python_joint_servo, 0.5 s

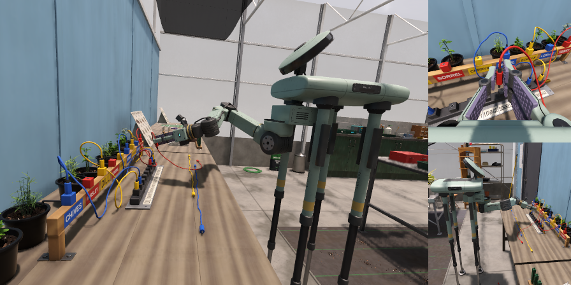R joints 61 109 -87 137 35 -89 -78, 766 -22 1007, 89 -30 -33, -32 -95 0, 12. Torso joints 614. Base. Camera 654 966 1174, -14 -98 -16, -99 13 8
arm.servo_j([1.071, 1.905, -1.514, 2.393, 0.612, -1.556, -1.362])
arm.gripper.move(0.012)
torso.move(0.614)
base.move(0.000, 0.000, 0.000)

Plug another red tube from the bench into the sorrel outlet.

arm.servo_j([1.098, 1.723, -1.972, 2.349, -0.209, -1.430, -1.182])
arm.gripper.move(0.000)
